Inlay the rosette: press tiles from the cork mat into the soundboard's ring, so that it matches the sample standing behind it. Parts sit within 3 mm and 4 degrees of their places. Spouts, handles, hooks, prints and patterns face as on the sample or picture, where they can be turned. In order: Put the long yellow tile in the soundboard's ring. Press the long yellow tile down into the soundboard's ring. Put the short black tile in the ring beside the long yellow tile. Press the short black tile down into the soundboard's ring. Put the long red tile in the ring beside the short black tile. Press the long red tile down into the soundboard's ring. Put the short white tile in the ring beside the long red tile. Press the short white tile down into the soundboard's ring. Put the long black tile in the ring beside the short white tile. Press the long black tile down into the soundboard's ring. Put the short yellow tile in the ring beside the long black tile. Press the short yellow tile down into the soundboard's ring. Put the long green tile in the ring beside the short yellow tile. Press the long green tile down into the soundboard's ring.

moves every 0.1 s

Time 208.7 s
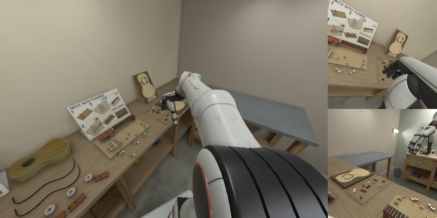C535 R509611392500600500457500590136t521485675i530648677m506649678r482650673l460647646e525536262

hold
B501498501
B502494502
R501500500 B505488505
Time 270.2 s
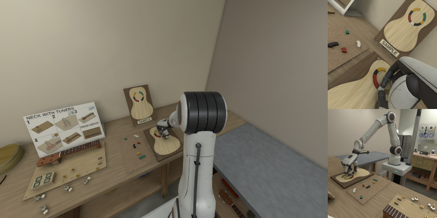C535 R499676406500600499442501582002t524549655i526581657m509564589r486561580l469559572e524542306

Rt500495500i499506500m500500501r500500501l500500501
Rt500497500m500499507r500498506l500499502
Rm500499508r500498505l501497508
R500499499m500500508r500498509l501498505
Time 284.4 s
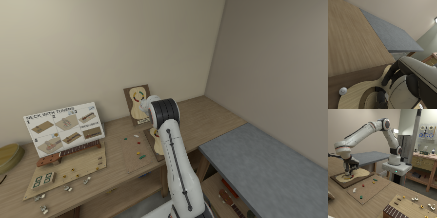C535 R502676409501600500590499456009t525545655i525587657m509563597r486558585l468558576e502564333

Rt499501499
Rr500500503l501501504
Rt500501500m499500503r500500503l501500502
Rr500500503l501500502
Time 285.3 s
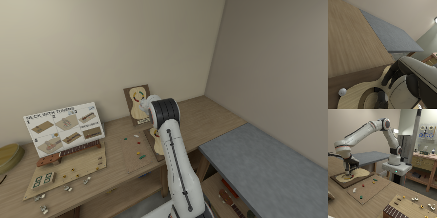C535 R502674409501600500590499456007t524546654i525588657m509562605r486558593l469555584e502563333

R490496510502500504500
R490500510502500504500
R492501508502500504500
R496504505
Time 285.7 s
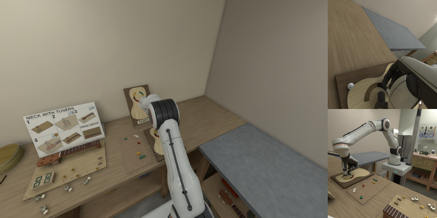C535 R498674413495600502589505456007t524546654i525588657m509561605r486557594l470556584e502565334

R499507501
R500510499
R500512499
R500515499
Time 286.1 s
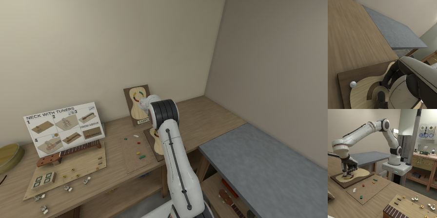C535 R498676414495600503589506455006t524546654i526586654m509561605r486557594l470556584e502566335

R499516499i499501504
R499516500
Ri499503507
Ri498504508
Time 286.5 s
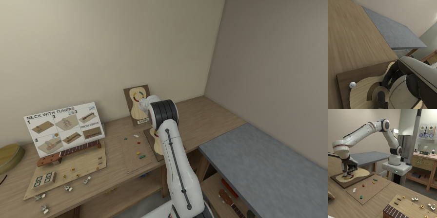C535 R498677414497600504589505455005t524546654i526585652m509561605r486557594l470556584e501566336

hold
R498514500i498505509
R498505500i498506509
R498496499i498506509
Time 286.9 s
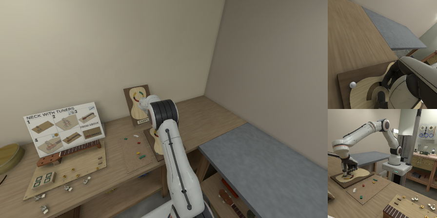C535 R498675414497600504589505455006t524546654i525586657m509561605r486557594l470556584e501566335

R496494494499499503500i498506507
R495494488
R496497488i499504502
R498503492i500502499
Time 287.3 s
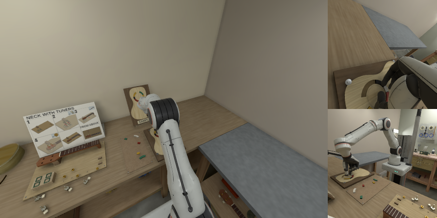C535 R496674410495600503590506456008t524546654i524590662m509562606r486557594l470556584e502563332

R499511497i500500498
R499517498i500500498
R499519499i500499500
R498519499
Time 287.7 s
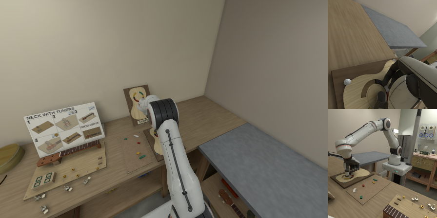C535 R496676410496600504589505455007t524546654i525588654m509562606r486557594l470556584e501564333

R497518500
Ri499501505
Ri499501506
hold
R497514500i499501507
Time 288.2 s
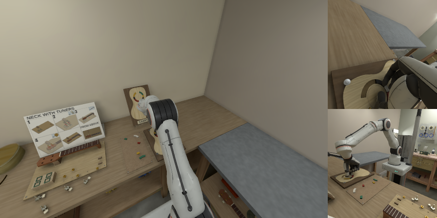C535 R496676411497600504589504455007t524546654i525587654m509562606r486557594l470556584e500564334

R497503500
R496492499499500503500i499501507
R491487493499504502500i499501505
R485486485500509502500i499500501
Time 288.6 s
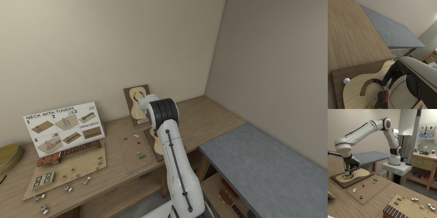C535 R494673409496600502588505453007t524546654i524589661m509562606r486557594l470556584e501563331

R475487474499516501500i500498496
R467491465498522500500
R463497462498525499500
R462500462498525499500
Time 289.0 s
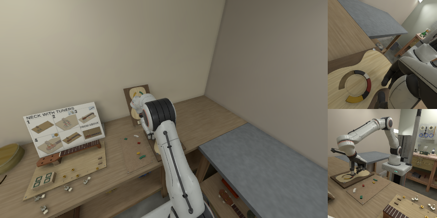C535 R481669395497600503570504429007t524546654i525587657m509562606r486557594l470556584e498561329

R462502462498525500500i500500499
R463504461498525500500
R463508460498525500500
R464511463498524500500
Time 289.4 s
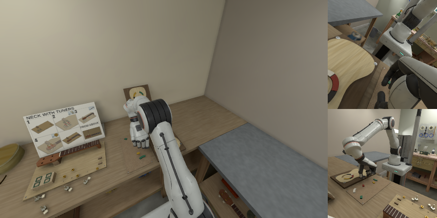C535 R465672379500600502539502408007t524546654i525587657m509562606r486557594l470556584e494561326

R473512472498518500500
R483512482498512501500
R493508492
hold
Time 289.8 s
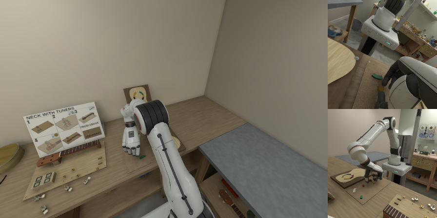C535 R456676370501600500521500402007t524546654i525587657m509562606r486557594l470556584e492561326

hold
hold
R501500499
R500501496
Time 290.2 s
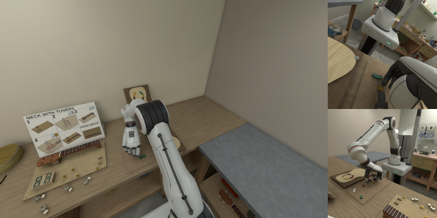C535 R456676370500600500521500402007t524546654i525587657m509562606r486557594l470556584e492561326

R500503492
R500505492500499500500
R500506496
R500505498t500505500i501495500
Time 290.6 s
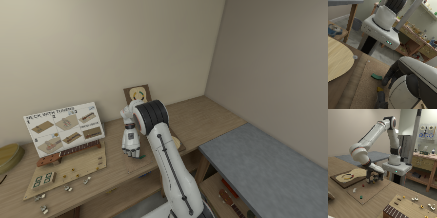C535 R456679368500600500522500402007t524546654i525587657m509562606r486557594l470556584e492561325

R501503498
R501501499i501495500
Rt500503500i500495500
Ri500495500
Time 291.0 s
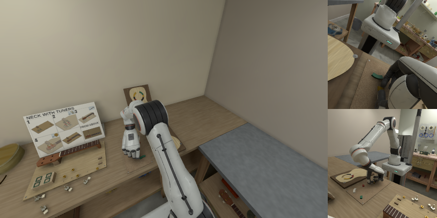C535 R456680368500600500522500402000t524551654i526581657m509562606r486557594l470556584e491561325

Rt500503500i500495500
Rt500501499i500498499m500500499
R501500499t501504497i501495497m500500496r500501497l500500497
R501499499t501508495i502492494m500499495r500500496l501500496
R501495499m500500495r500500496
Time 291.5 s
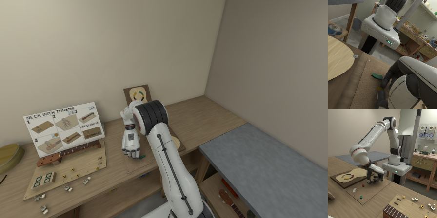C535 R456679368500600500522500402000t525551655i526580657m509561602r486557591l470556582e491561325

R501491499t501510496i502491496m500500495r500500496l501501496
R501489499m500500495r499500496
R501490500i501491496m500500496r499500496l501501497
Rm500500496r500501496l500501497
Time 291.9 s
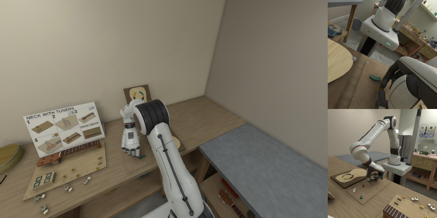C535 R456676368500600500522500402000t525551655i526579657m509561596r486557586l470557578e492560324

Rm500500496r500501496l500501497
Rt501510495m500500496r500501496l500501497
R501499499
R504496502500497500500m500502498r499502497l500501498
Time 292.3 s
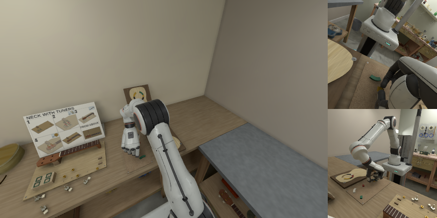C535 R456675368500600500522500402000t525551655i526579657m509561591r486558582l470558574e492560324

R509491508500492499500
R517488517501483498500
R525489525501474498500m500501499r500502499l500501499
R530491530500469497500
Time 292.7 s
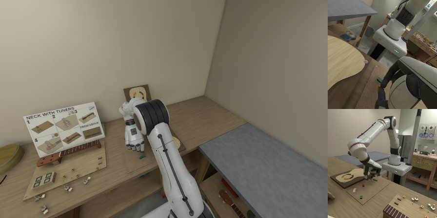C535 R463671375501600501545500411000t525551655i526579657m509563590r486560580l469559573e492560324

R533493533500466495500
R533495534501466494500
R533496534501466495500
R533497533500466495500
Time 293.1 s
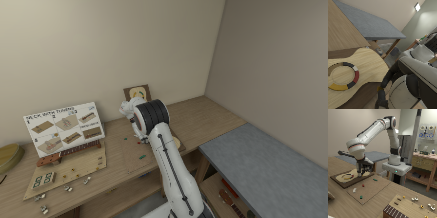C535 R477669389505600502582497443000t525551655i526579657m509564589r486561579l469560572e493560324

R533498534500465494500
R533500534500466494500
R534501534499465494500
R534502533499465494500
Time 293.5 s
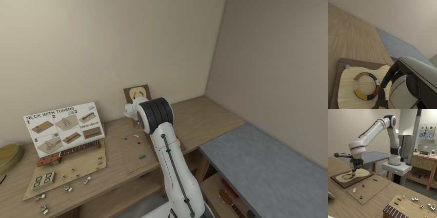C535 R491669404510599504599490492000t525551655i526579657m509564589r486561579l469560572e496557322

R532504532499467494500
R528507528499471495500
R519509519500480496500
R511507510501488498500
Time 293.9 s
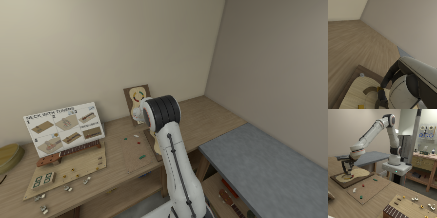C535 R502672416515599506593484533000t525551655i526579657m509564589r486561579l469560572e501554321

R504503503501495499500
R502500500
hold
hold
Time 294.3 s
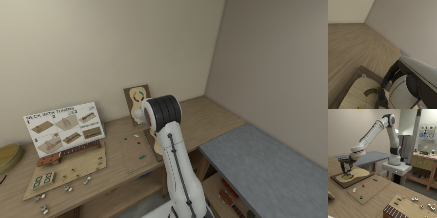C535 R503673417515599507592483536000t525551655i526579657m509564589r486561579l469560572e501554321

hold
R501503499501502500500
R502506499501505500500
R502505498500507500500
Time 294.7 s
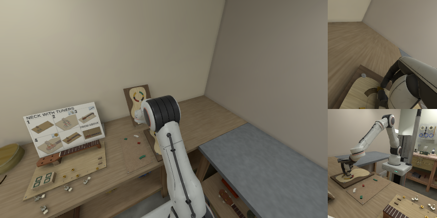C535 R504675417516598507593483532000t525551655i526579657m509564589r486561579l469560572e501555323

R501502497500508500500
R499501496500507500500
R498500496500505501500
R498500497499503504500
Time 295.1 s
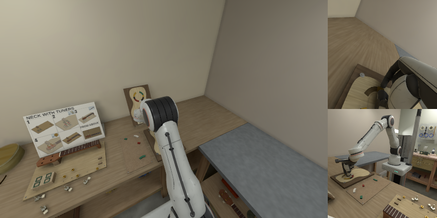C535 R503676416515599506596484523000t525551655i526580657m509564589r486561579l469560572e500557325

R499500498497501507500
R500500499496500510500
R501500500496500512500
R503500500
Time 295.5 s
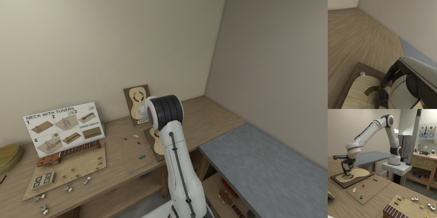C535 R503676416501600501597499523000t524552655i526580657m509564589r486561579l469560572e503555324

R503500500t500507496i501492496
R502499500t500503499i500498499
Rt500500499i500501500
Rt500499500i500502500
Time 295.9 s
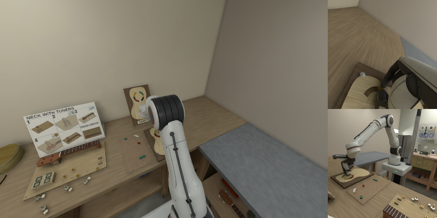C535 R503676416501600500597499523000t524551655i526580657m509564589r486561579l469560572e504555324

Rt500498500i499503500
Rt500497500i499503500
R501499499t500495500i499506500m500499505r500499502l501498503
Rm500499508r500499505l500498504
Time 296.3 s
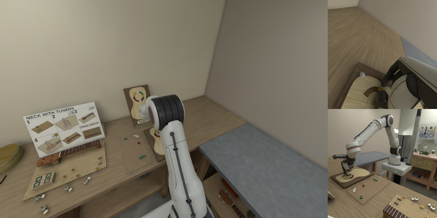C535 R503676416501600500597499523006t524547655i525586657m509563592r486560581l469559574e504555324

Rt500498500m500499508r500498505l501497508
Ri500500499m500500509r500498509l501499504
Rm500499507r500499506l501500503
Rm500499505r500501505l500500502
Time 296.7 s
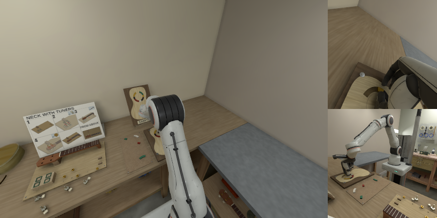C535 R503676416501600501597499523007t524546655i525587656m509562603r486558590l469557579e504555324

Rm499500503r500500503
Rm499500502r500500503l500500502
Rr500499502l501500502
Rm500500501r500499502l501500502
R501495499
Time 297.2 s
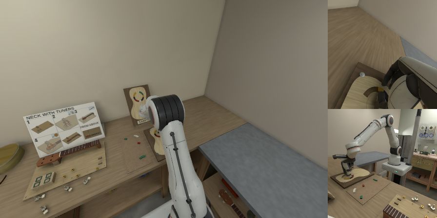C535 R503676416501600500597499523007t524546655i525587656m509561605r486558593l469557583e504555324

R499491499l500499501
R493491500499500502500l500499501
R487496500499500505500
R487500500499500505500l501500501
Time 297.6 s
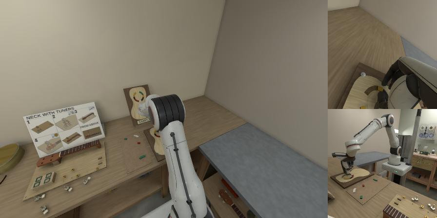C535 R500673416498600500597502523007t524546655i525587656m509561605r486557594l469556584e504554323

R489501499499500504500l501500501
R494504499
R498508499
R501510500500500501500
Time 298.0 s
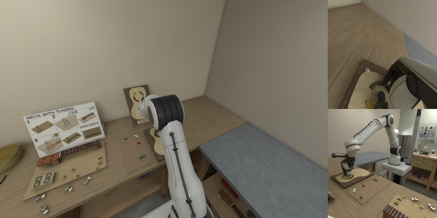C535 R497676416495600499597506523007t524546655i525587656m509561605r486557594l470556585e504555324

R501511499
R501514498i499502503
R500515497
R499515497i498504506
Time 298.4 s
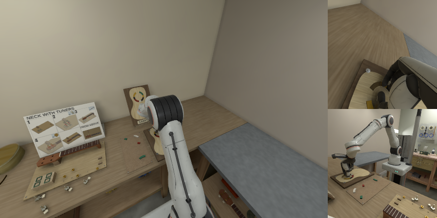C535 R497677417495600500597505523005t524546655i526583652m509561605r486557594l470556585e503555325

Ri498506507
Ri498507508
Ri498507509
R499513498i498508509
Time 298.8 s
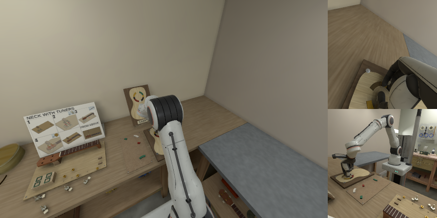C535 R497676417495600501597504523005t524546655i526584653m509561605r486557594l470556585e503555325

R500505497i497509509
R500497497i497510509
R502493494
R503493492
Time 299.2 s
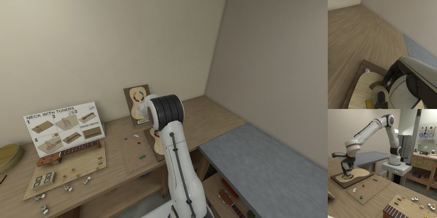C535 R497674416495600499597505523008t524546655i524590661m509562605r486557594l470556585e504554322

R503498492i499504501
R502503495i500501499
R501511497i500499498
R501517498i500498498
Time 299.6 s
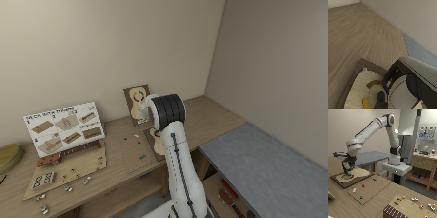C535 R497675414494600499597506523009t524546655i524591659m509562605r486557594l470556585e504553322

R500519498i500498500
R499519498
R499517497
R499516496
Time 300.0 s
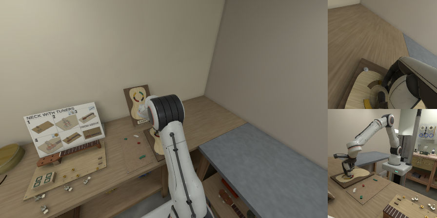C535 R498677415495600501597505523005t524546655i526583653m509561605r486557594l470556585e504554323

Ri498507507
Ri498508508
R500513496i497509509
R500502496i497510509
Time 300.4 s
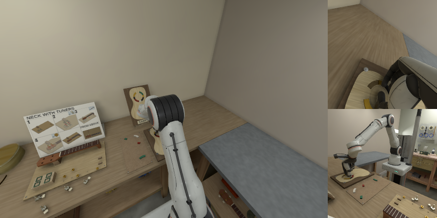C535 R497676415495600501597504523005t524546655i526584654m509561605r486557594l470556585e504554323

R499491495497501502500i497510509
R495487490498504501500i498509507
R490486483499509501500i499506503
R482488472499516500500i501497497
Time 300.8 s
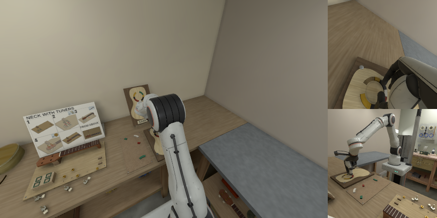C535 R494671409494600500599506514010t524546655i523594663m509562605r486557594l470556585e504552320

R475492463498521499500i501494494
R471496458498524499500i501494495
R471498458499524499500
R471500458499525499500
